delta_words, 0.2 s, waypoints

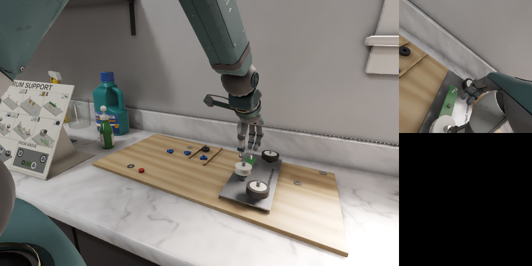R 147 247 565, 0 100 0, 64 0 77, 53, tips 15 13 124, 24 81 125, 6 81 125. Base. Camera 362, 1 34 94, 100 -3 0

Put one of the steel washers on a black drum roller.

R right 6 up 12 tipaway 0 open 1t500500500i500500500m500499500 B500500500
